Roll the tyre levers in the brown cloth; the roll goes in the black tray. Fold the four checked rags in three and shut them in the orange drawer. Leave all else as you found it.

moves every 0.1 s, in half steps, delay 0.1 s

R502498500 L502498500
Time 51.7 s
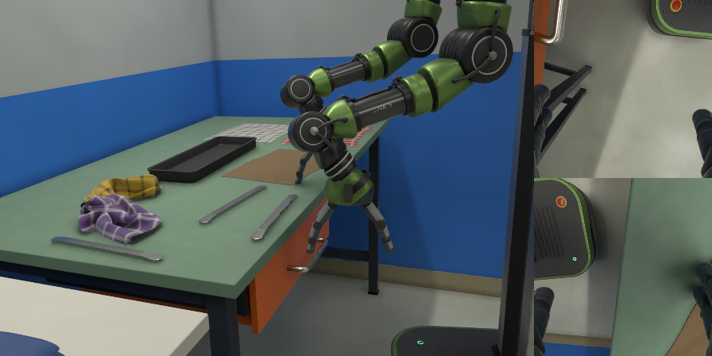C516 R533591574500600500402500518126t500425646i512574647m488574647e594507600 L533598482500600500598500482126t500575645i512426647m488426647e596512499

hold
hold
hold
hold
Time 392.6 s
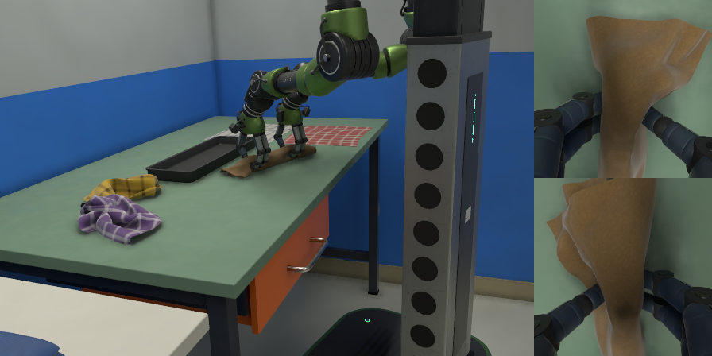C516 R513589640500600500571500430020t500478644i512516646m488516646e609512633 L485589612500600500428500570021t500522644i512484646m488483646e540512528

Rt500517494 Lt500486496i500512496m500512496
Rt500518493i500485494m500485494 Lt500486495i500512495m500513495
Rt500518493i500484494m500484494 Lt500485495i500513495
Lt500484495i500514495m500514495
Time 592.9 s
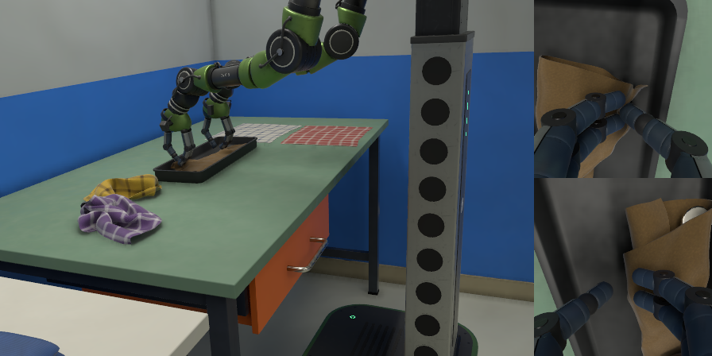C516 R455586667500600500592500461018t500482646i512517647m488517647e555509648 L431585618500600500407500537000t500506645i512494647m488495647e515509560

R486516507
R486514507
R489510505
hold
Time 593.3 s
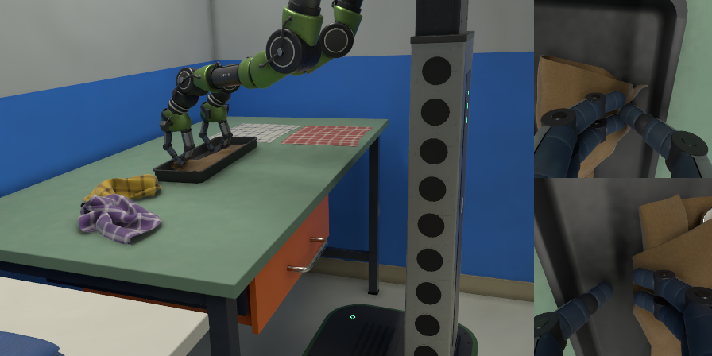C516 R453589668500600500592500461018t500482646i512517647m488517647e551507648 L431585618500600500407500537000t500506645i512494647m488495647e515509560

hold
hold
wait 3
R502502499
R502504499
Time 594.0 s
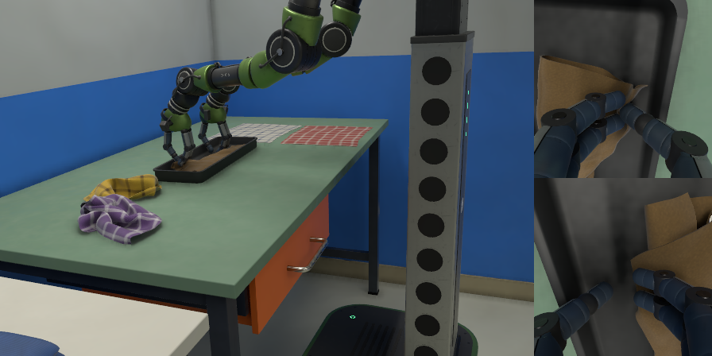C516 R453589668500600500592500461018t500482646i512517647m488517647e550507649 L431585618500600500407500537000t500506645i512494647m488495647e515509560

R502506499
R502506499
hold
hold
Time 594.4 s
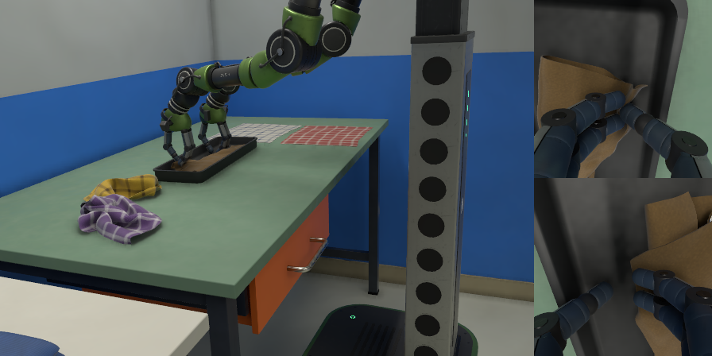C516 R452590668500600500592500461018t500482646i512517647m488517646e550507649 L431585618500600500407500537000t500506645i512494647m488495647e515509560

hold
R501504502
R497504504
R494502507
R494502510
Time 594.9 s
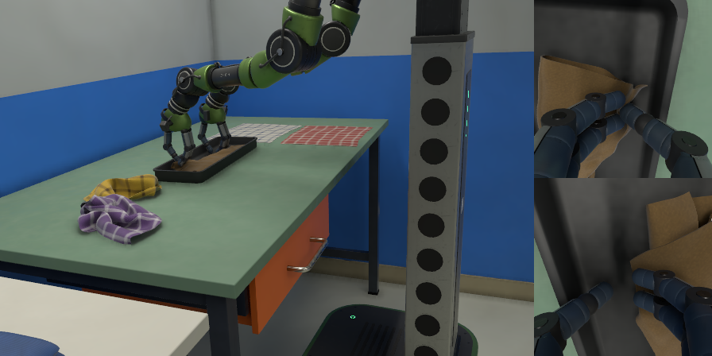C516 R452590669500600500592500461017t500483645i512517647m488517646e549506649 L431585618500600500407500537000t500506645i512494647m488495647e515509561

R491502513m500501500
R489502514
R489502514t500497501
R491502513t500496501
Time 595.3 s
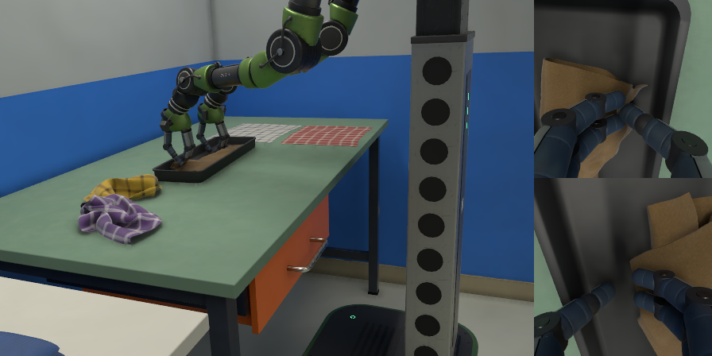C516 R450590670500600500592500462015t500485645i512517647m488517646e547506649 L431585618500600500407500537000t500506645i512494647m488495647e515509561

R491502513t500495501m500501501
R491500513
R490502516t500495501
R490502516t500495501
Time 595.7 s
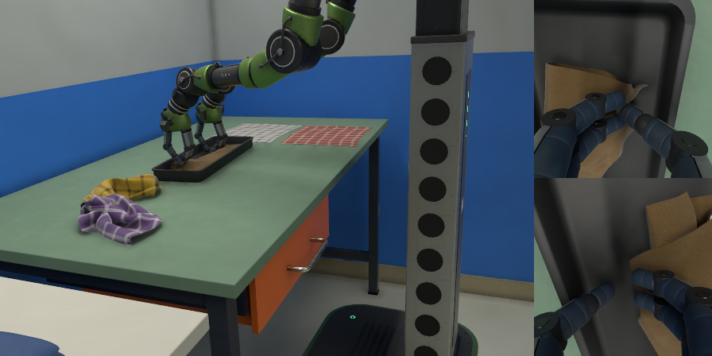C516 R449590672500600500592500462016t500483645i512517647m488517647e545505650 L431585618500600500407500537000t500506645i512494647m488495647e515509561

R493502512t500495501
hold
hold
hold
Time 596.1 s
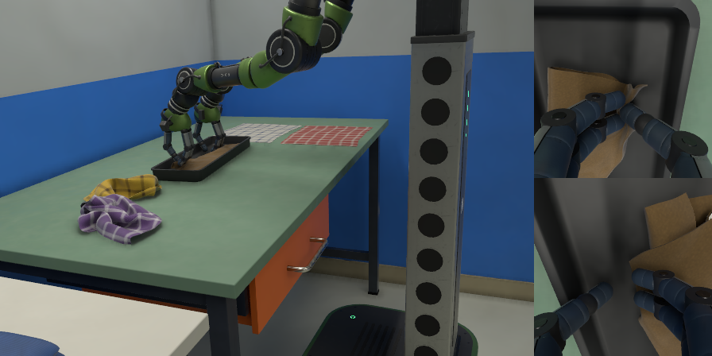C516 R447590673500600500592500462018t500482645i512517647m488517647e543504651 L431585618500600500407500537000t500506645i512494647m488495647e515509561

hold
R501498502
hold
R501492502
R501488502t500497501
R502482499
R505478497m500499500
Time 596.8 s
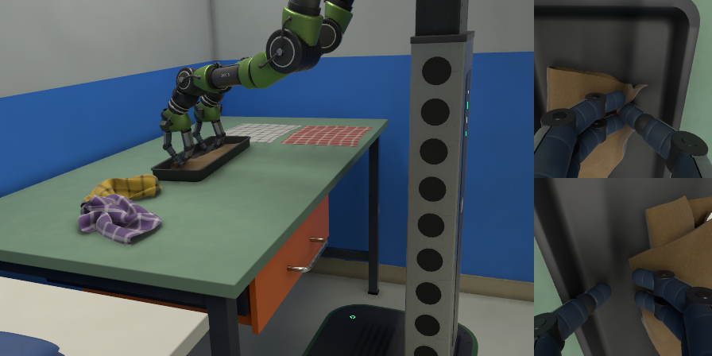C516 R447588674500600500592500461021t500479646i512517647m488518647e544504651 L431585618500600500407500537000t500506645i512494647m488495647e515509560

R513480494t500501500
R519484493t500503500 L502498499
R519488493
R517492494
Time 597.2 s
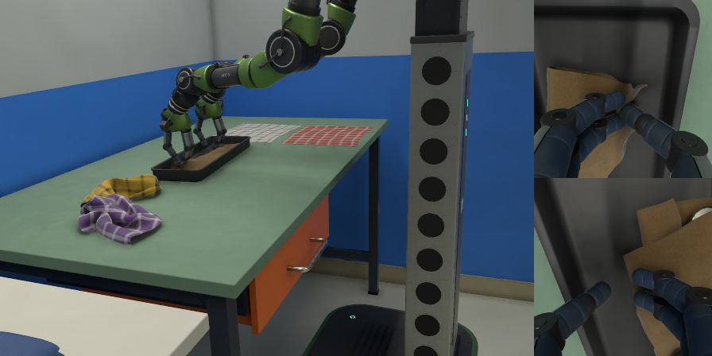C516 R449586673500600500592500461019t500481646i512517647m488517647e546505651 L431585618500600500407500537000t500506645i512494647m488495647e515509560

R513494494
R509496496
hold
hold
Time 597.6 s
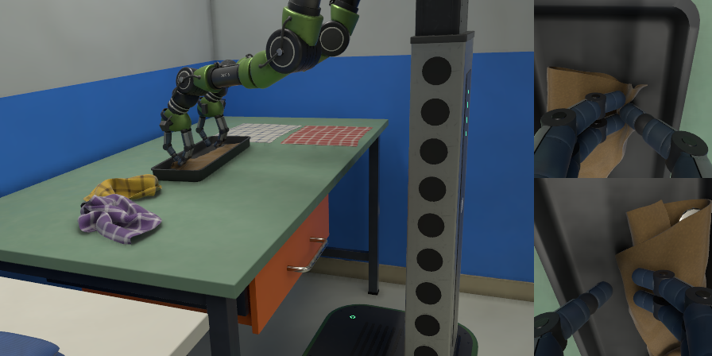C516 R451585672500600500592500461018t500482646i512517647m488517647e549506650 L431585618500600500407500537000t500506645i512494647m488495647e515509560

hold
R504494498t500497500i500503500m500503500
R504490498t500489500i500511500m500512500
R505480497t500481500i500519500m500520500
R507474497t500478499i500523499m500523499
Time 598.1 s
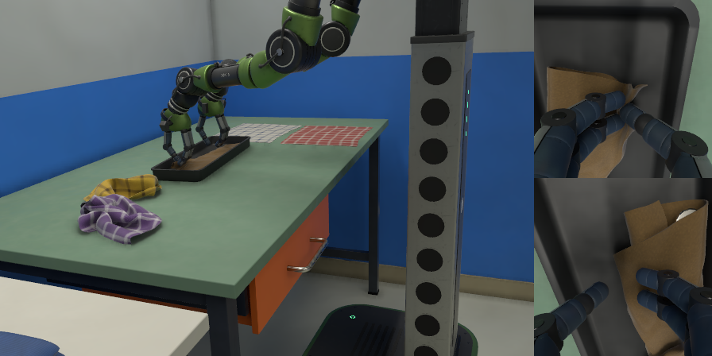C516 R451584672500600500592500461031t500475646i512523647m488523647e550506650 L431585618500600500407500537000t500506645i512494647m488495647e515509560

R507472497498500496500i500516499m500516499
R509474496496500491500
R507482497493500486500i500503500
R507490497491500482500
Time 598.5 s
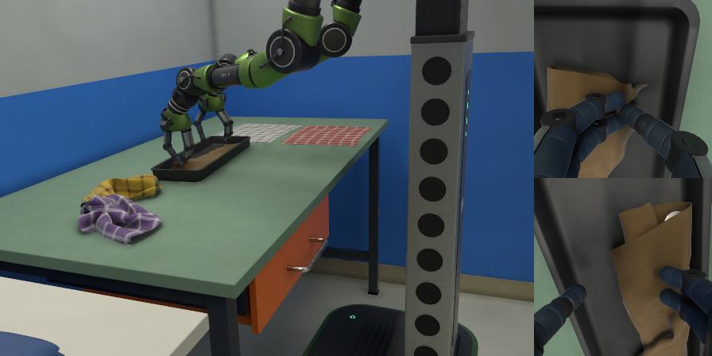C516 R452580672504600498592496461069t500456645i512542646m488542646e550507650 L431585618500600500407500537000t500506645i512494647m488495647e515509560

R506496495491500480500
R506496495491500480500
R506496495492500479500
R506496495492500479500
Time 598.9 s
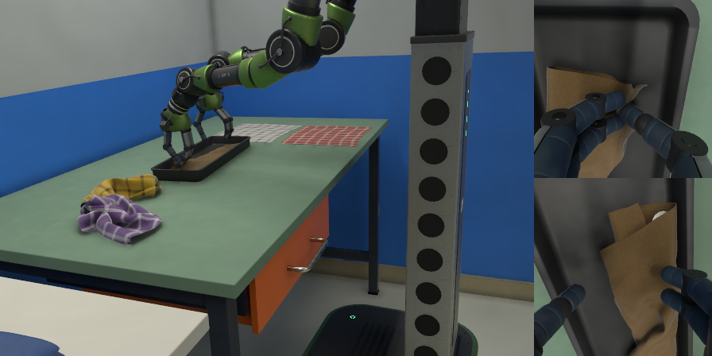C516 R453580671514599494591485462069t500456645i512543646m488543646e546505651 L431585618500600500407500537000t500506645i512494647m488495647e515509560

R506498495492500479500
R506498495491500480500
R509498496491500480500
R507496497491500482500
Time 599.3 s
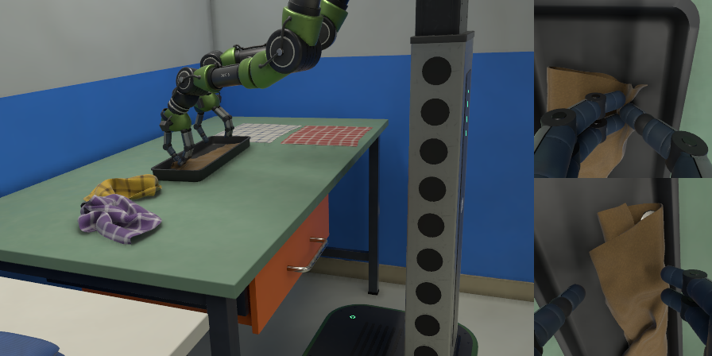C516 R454579670525596490589473463070t500456645i512543646m488543646e540502652 L431585618500600500407500537000t500506645i512494647m488495647e515509560

R507498497491500482500
R507502497491500482500
R505512497
R504520498496500491500
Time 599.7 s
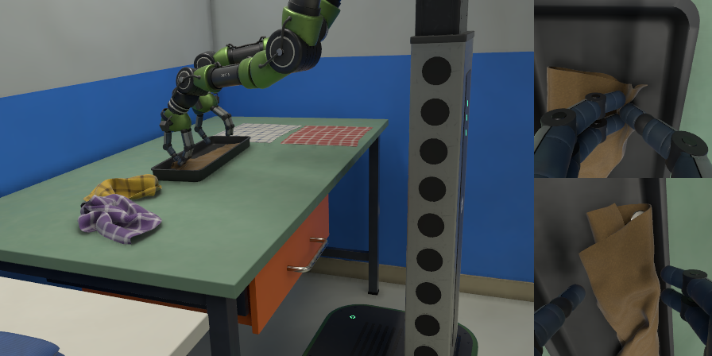C516 R455580669535592485585462464070t500456645i512543646m488543646e533498654 L431585618500600500407500537000t500506645i512494647m488495647e515509560

R502522499
R502516499
hold
hold
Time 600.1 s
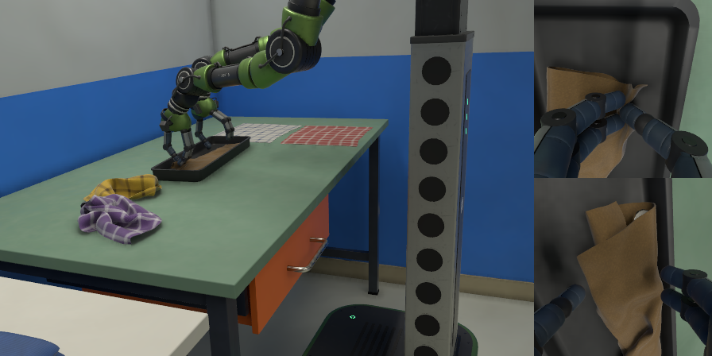C516 R455583669538591484584459465069t500456645i512543646m488543646e529495655 L431585618500600500407500537000t500506645i512494647m488495647e515509560

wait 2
R502502499
R502504499
R502508499
R502510499
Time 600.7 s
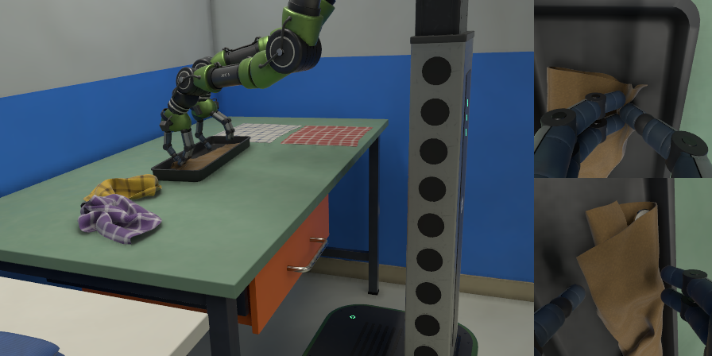C516 R455584669538591484584459465070t500456645i512543646m488543646e529494655 L431585618500600500407500537000t500506645i512494647m488495647e515509560

R504510498
R507506497
R511504495
R515500495
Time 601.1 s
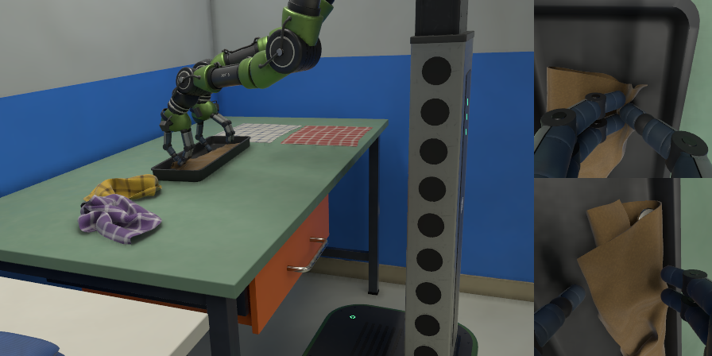C516 R456586669538591484584459465070t500456645i512543646m488543646e528494655 L431585618500600500407500537000t500506645i512494647m488495647e515509560

R515498495
R515498495
R514498493
R514498493
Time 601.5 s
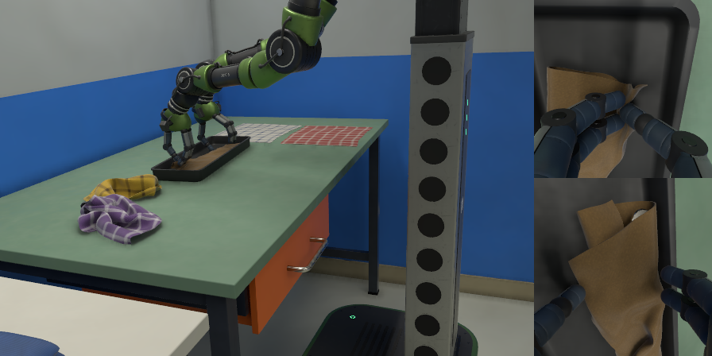C516 R458586668537591484584459465069t500456645i512543646m488543646e531496654 L431585618500600500407500537000t500506645i512494647m488495647e515509560

R513500494
hold
hold
hold
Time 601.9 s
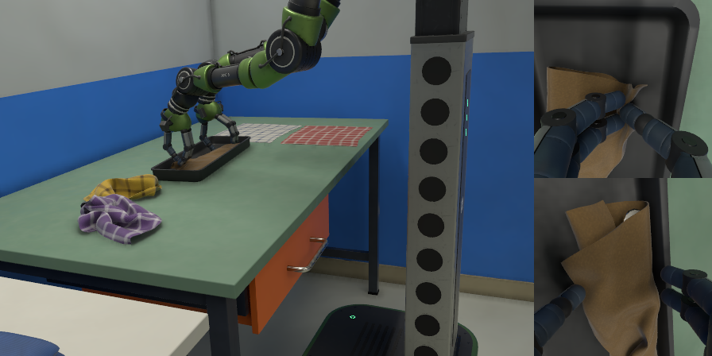C516 R459586668537591484584459465069t500456645i512543646m488543646e533498654 L431585618500600500407500537000t500506645i512494647m488495647e515509560

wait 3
R502498499 L502496499
R500498500 L501494497
R496498500 L502490495
R491496500 L503488492
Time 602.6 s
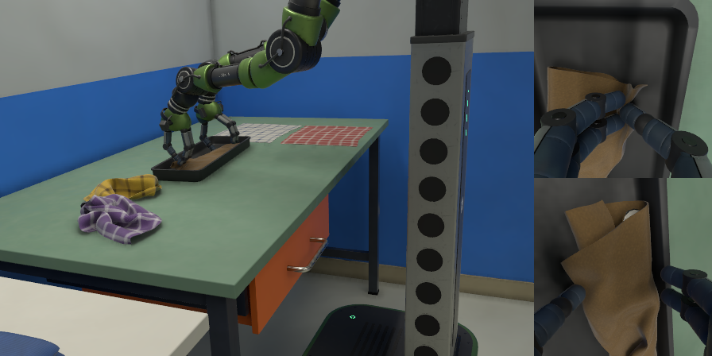C516 R459586668537591484584459465069t500456645i512543646m488543646e533498654 L431584618500600500407500537000t500506645i512494647m488495647e515509560

R486496498 L503482488
R481494498 L504478485
R480496496 L503476483
R481494493 L503474483
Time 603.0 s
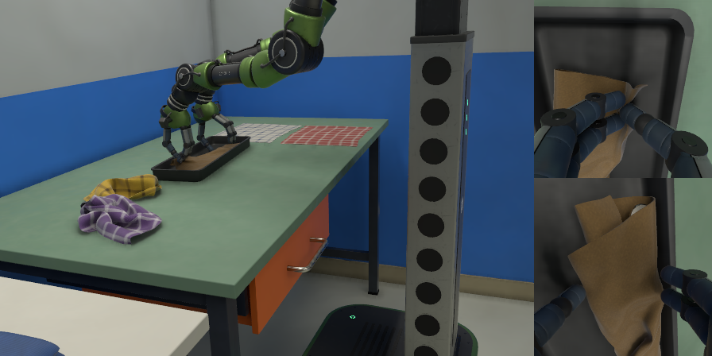C516 R456585668537591484584459465069t500456645i512543646m488543646e530495654 L431582616500600500407500537000t500506645i512494647m488495647e516509559

R484498485 L503474483
R486498480 L505474482
R490500474 L505476482
R491498471 L504476480
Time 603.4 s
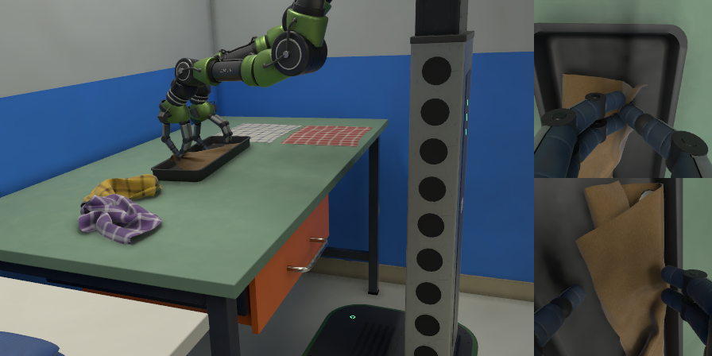C516 R453585665538591484584459465069t500456645i512543646m488543646e526492654 L432578613500600500407500537000t500506645i512494647m488495647e518510557

R493498470 L505476482
R494498472 L503478483
R494500474 L504482485
R495500480 L502484486
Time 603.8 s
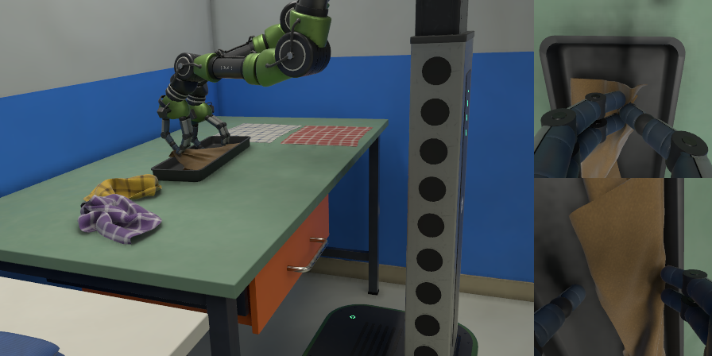C516 R452585661538591484584459465069t500456645i512543646m488543646e524491652 L432574611500600500407500537000t500506645i512494647m488495647e520511555

R496500486 L504488489
R498498490 L503490492
hold
hold
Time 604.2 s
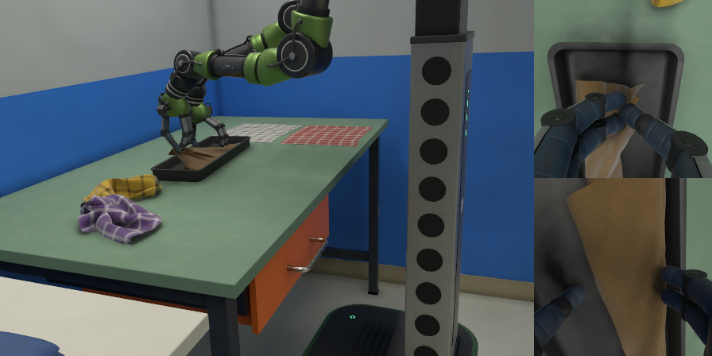C516 R451586658537591484584459465069t500456645i512543646m488543646e522490651 L432572609500600500407500537000t500506645i512494647m488495647e521511554

hold
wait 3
R504496498
hold
hold
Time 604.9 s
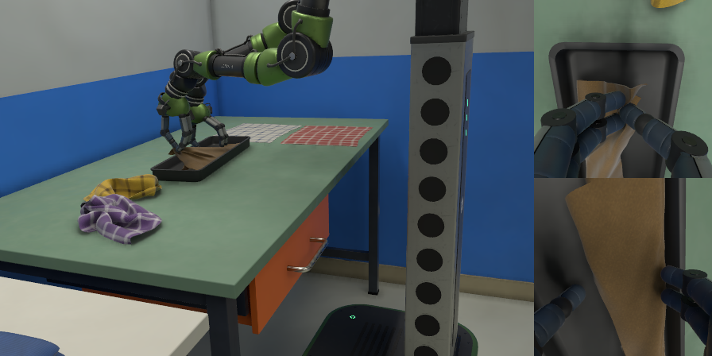C516 R451586658537591484584459465069t500456645i512543646m488543646e522490651 L432572609500600500407500537000t500506645i512494647m488495647e521511554

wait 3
R503498496
R500498491
R499498485
R499498478
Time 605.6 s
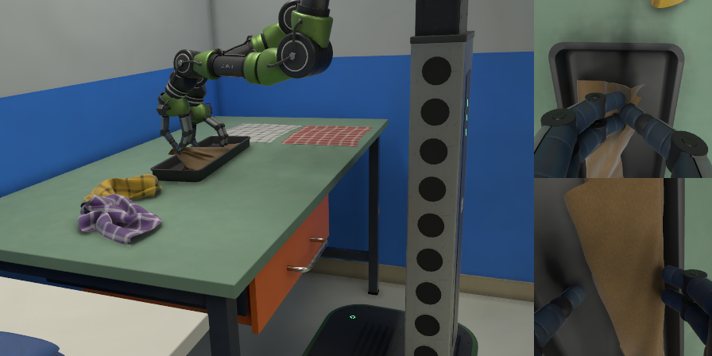C516 R451586658537591484584459465069t500456645i512543646m488543646e523490651 L432572609500600500407500537000t500506645i512494647m488495647e521511554

R498498472
R497498470
R496496469
R496496469
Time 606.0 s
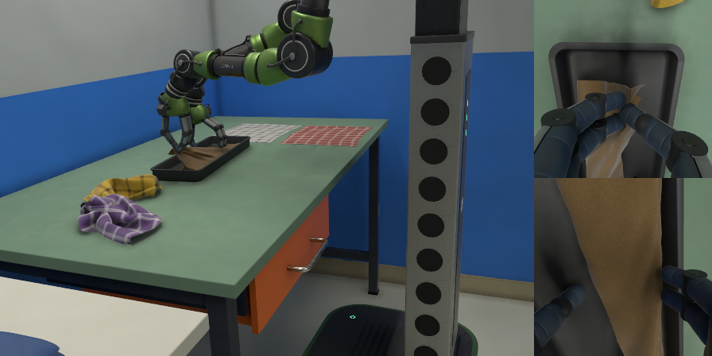C516 R450586654537591484584459465069t500456645i512543646m488543646e522489649 L432572609500600500407500537000t500506645i512494647m488495647e521511554

R496498469
R494498469
R494498468
R494496468
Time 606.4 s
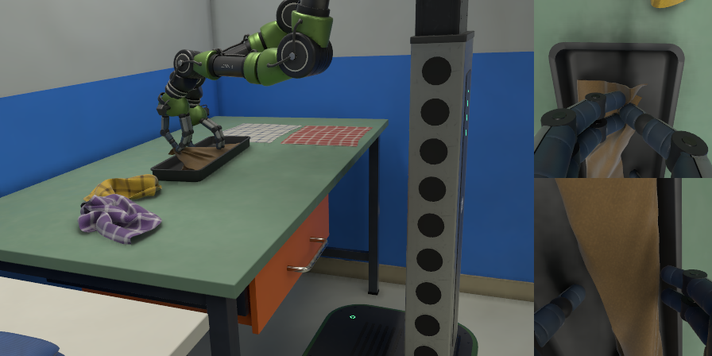C516 R449586649538591484584459465069t500456645i512543646m488543646e520488647 L432572609500600500407500537000t500506645i512494647m488495647e521511554

R498498468
R506498471
R513498472
R520496477
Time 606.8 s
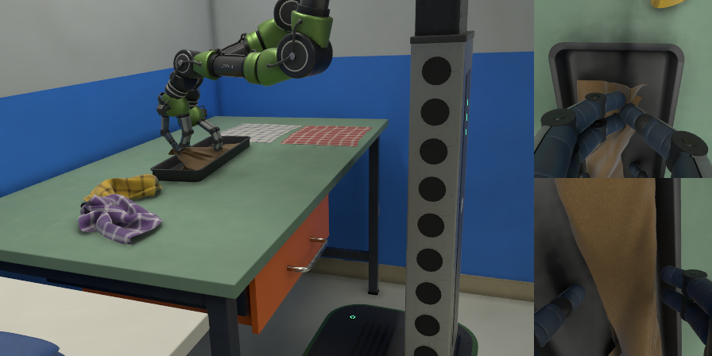C516 R448586643538591484584459465069t500456645i512543646m488543646e520488644 L432572609500600500407500537000t500506645i512494647m488495647e521511554

R526494479
R525488484
R526484485
R524480491
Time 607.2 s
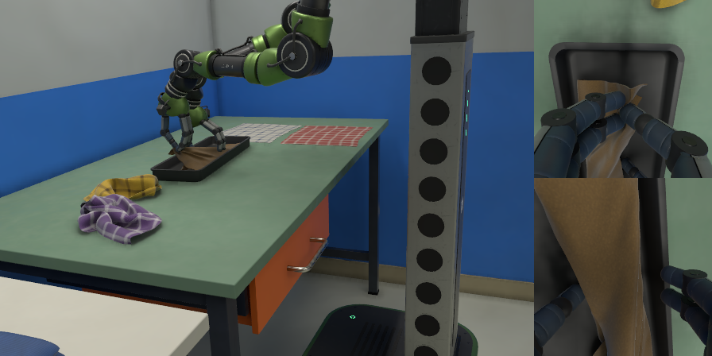C516 R451585640537591484584459465069t500456645i512543646m488543646e525492643 L432572609500600500407500537000t500506645i512494647m488495647e521511554

R526478494
R523480498
R522484499
R517488499
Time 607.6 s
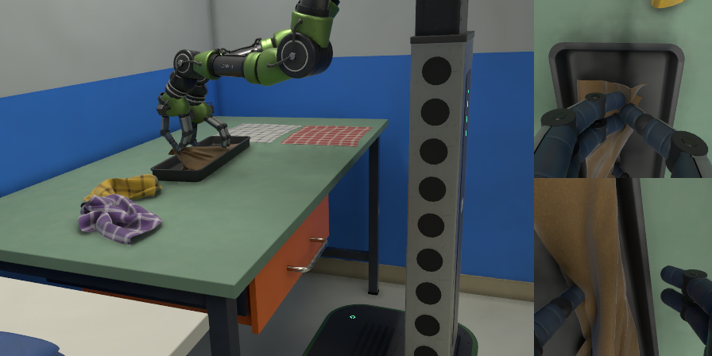C516 R455582639537591484584460465069t500456645i512543646m488543646e533498643 L432572609500600500407500537000t500506645i512494647m488495647e521511554

hold
hold
hold
hold
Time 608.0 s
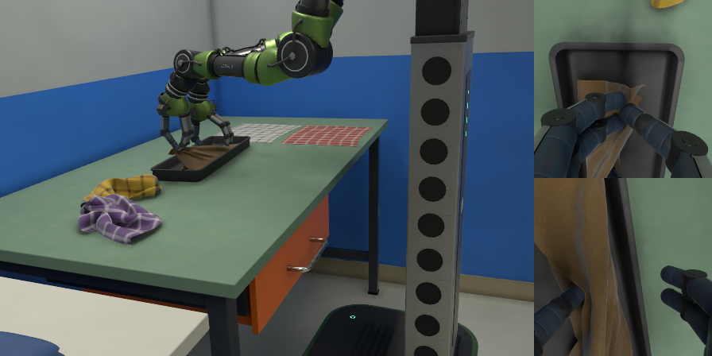C516 R456581639537591484584459465069t500456645i512543646m488543646e534499643 L432572609500600500407500537000t500506645i512494647m488495647e521511554

R501500502502500504500t500509500i500491500m500491500
R499502503504500509500t500512500i500488500m500488500
R496506502506500513500t500512500i500488500m500488500
R495506503506500513500t500512500i500488500m500488500
R495506503506500513500t500511500i500489500m500488500
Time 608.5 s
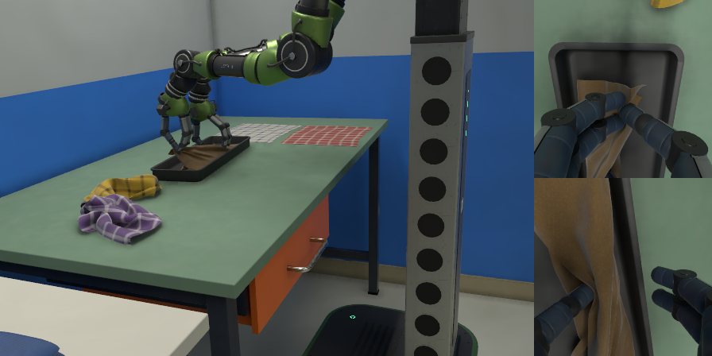C516 R456581639534593485586463464049t500467645i512532647m488533646e536500642 L432572609500600500407500537000t500506645i512494647m488495647e521511554

R496506502506500513500t500504499i500497499m500497499
R498506501507500514500t500502500i500498500m500498500
R498504501507500514500t500502500i500498500m500498500
R500504500505500515500t500509498i500493499m500493499
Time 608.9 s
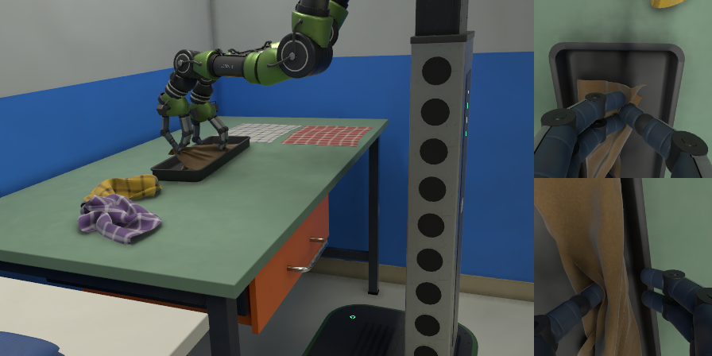C516 R455582639527595489588470463033t500475645i512525646m488525646e539502642 L432572609500600500407500537000t500506645i512494647m488495647e521511554

R498502501504500514500t500501500i500499500m500500501
R501502502504500514500t500505499i500496499m500496499
R501502502506500513500t500498501i500501501m500501501
R501502502507500514500t500503500i500498500m500497500
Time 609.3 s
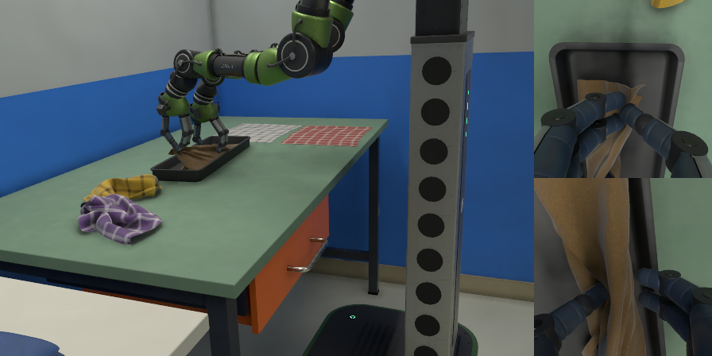C516 R454583640520598491590478462024t500479644i512521646m488521646e543504641 L432572609500600500407500537000t500506645i512494647m488495647e521511554

R500504500506500513500t500498501i500501501m500501501
R498502501506500513500t500498501
R500502500506500513500m500501500
R500502500507500514500
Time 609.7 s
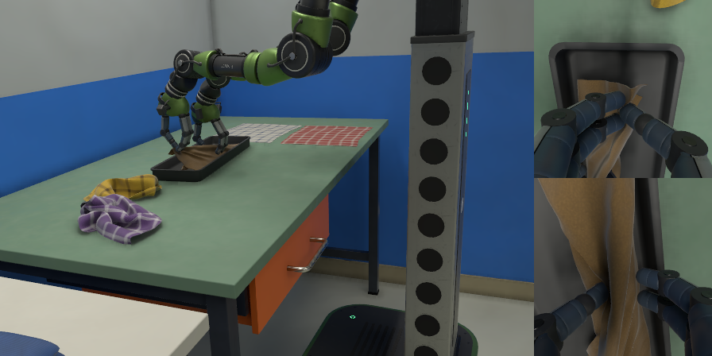C516 R453584640513599495591486462024t500479645i512521647m488521647e547505641 L432572609500600500407500537000t500506645i512494647m488495647e521511554

R500502500504500514500
R500502500502500510500
hold
hold
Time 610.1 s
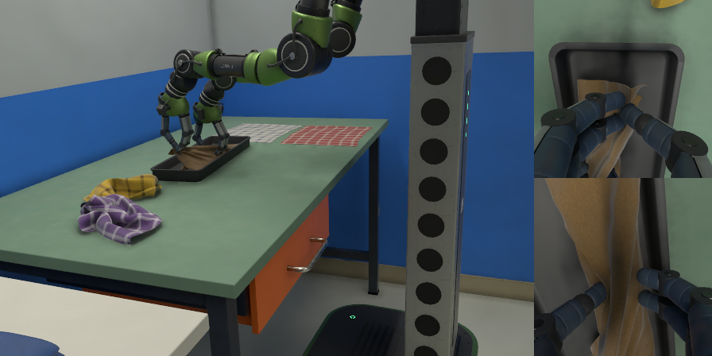C516 R453584640505600497592494462025t500478646i512521647m488521647e550507641 L432572609500600500407500537000t500506645i512494647m488495647e521511554

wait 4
R501500502
hold
hold
hold
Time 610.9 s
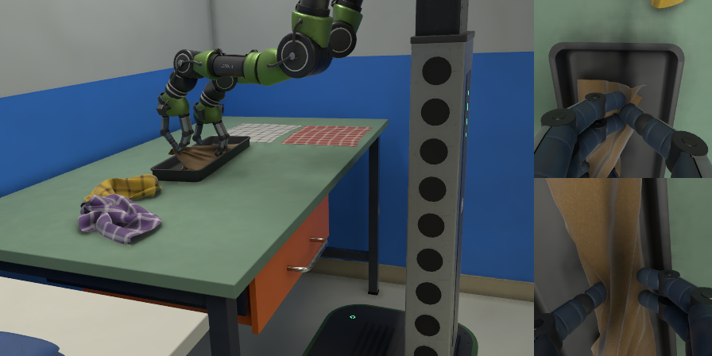C516 R453585640505600498592495462025t500478646i512521647m488521647e550507641 L432572609500600500407500537000t500506645i512494647m488495647e521511554

R502498499
hold
Rt500505500i500496500m500496500
R500498500i500495500m500495500
Rt500506500i500495500m500495500
R496498502t500506500i500495500m500495500
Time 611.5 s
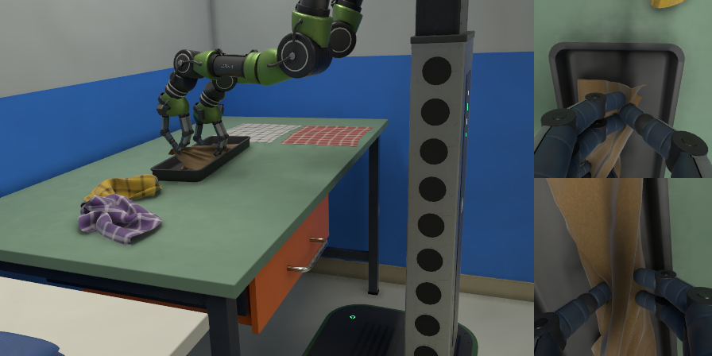C516 R453585640505600498592495462018t500482646i512518647m488517647e550507641 L432572609500600500407500537000t500506645i512494647m488495647e521511554

R496498502t500506500i500495500m500495500
R495500503t500506500i500494500m500494500
R497500504t500506500i500494500m500494500
R497500504t500506500i500494500m500494500
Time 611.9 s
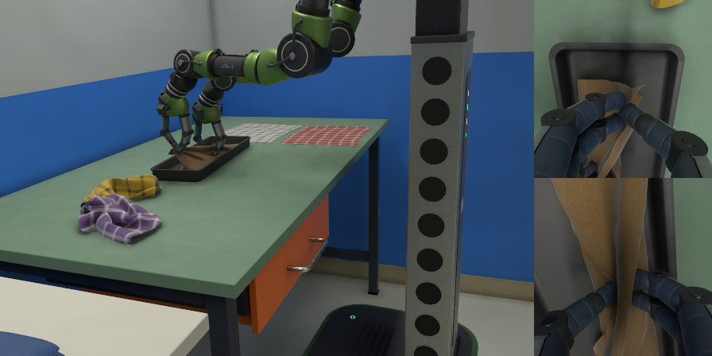C516 R452585641505600497592495462006t500489646i512512647m488513647e549507641 L432572609500600500407500537000t500506645i512494647m488495647e521511554

R496500502t500506499i500494499m500493499
R496500502t500506499i500493499m500493499
R496498502t500506499i500492499m500493499
Rt500502499i500497499m500493499
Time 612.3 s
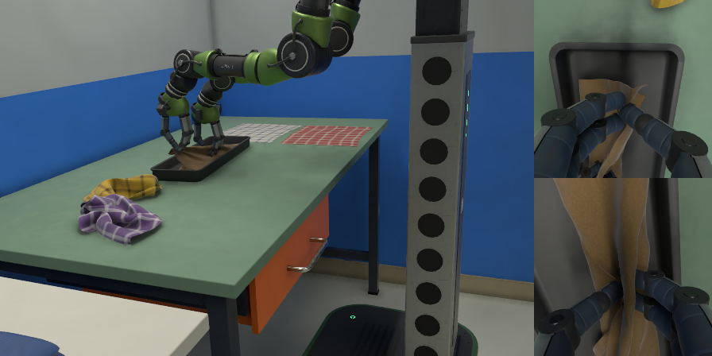C516 R451585641505600498592495461000t500493647i512510648m488508648e548506641 L432572609500600500407500537000t500506645i512494647m488495647e521511554

Rm500492499
R500500500t500509496i500492497m500493497
Rt500515493i500487495m500489494
Rt500520490i500484493m500486492
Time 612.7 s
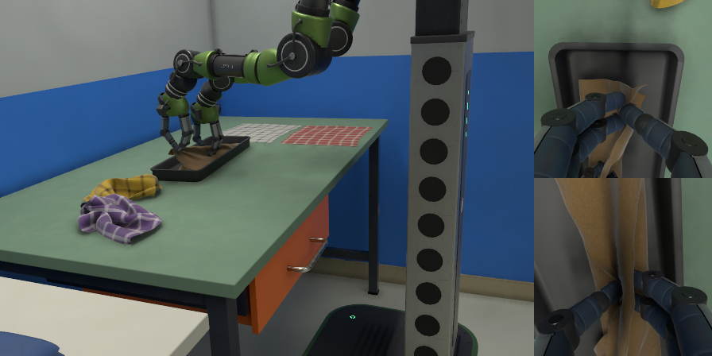C516 R450585641505600497592495461000t500492647i512508648m488506648e548506641 L432572609500600500407500537000t500506645i512494647m488495647e521511554

Rm500486493
hold
Rt500518491
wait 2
R503496501
R504492500 L504496500
R506486499 L507496501
R509480496 L510494502
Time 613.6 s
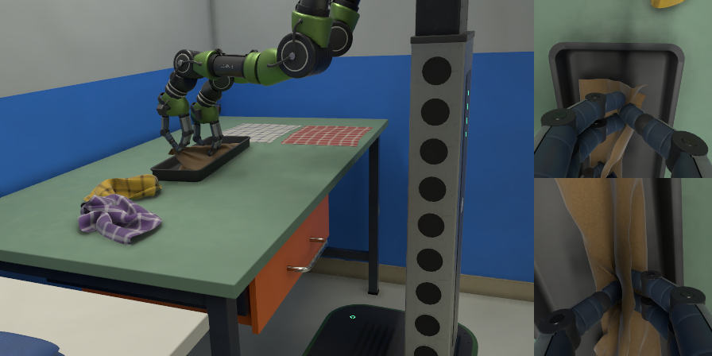C516 R450584641505600498592495461000t500493646i512507648m488506648e548506641 L432572609500600500407500537000t500506645i512494647m488495647e521511554

R511474495 L512494503
R513470494 L514492502
R514470496 L516494501
R512472497 L514494502
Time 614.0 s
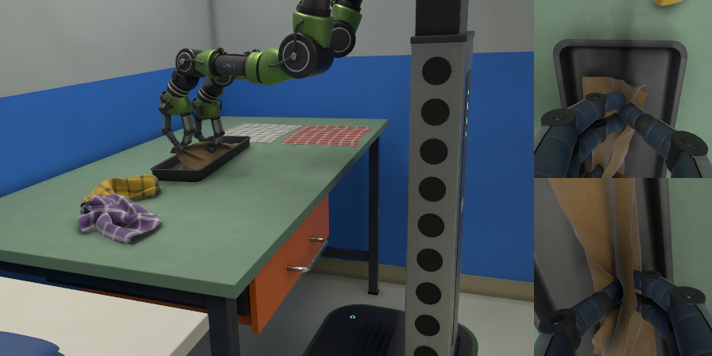C516 R452580641505600498592495461000t500494646i512507648m488506648e551507641 L434571609500600500407500537000t500506645i512494647m488495647e522511554

R508478498 L512496501
R505484497 L507496501
hold
hold
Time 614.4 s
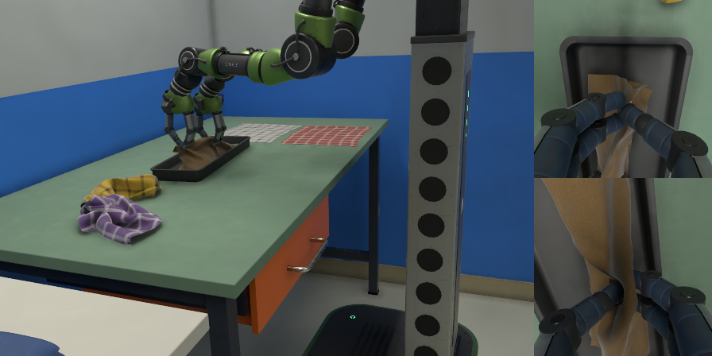C516 R453577640505600497592495461000t500494646i512507648m488506648e552508641 L436571610500600500407500537000t500506645i512494647m488495647e523512553

hold
hold
hold
hold
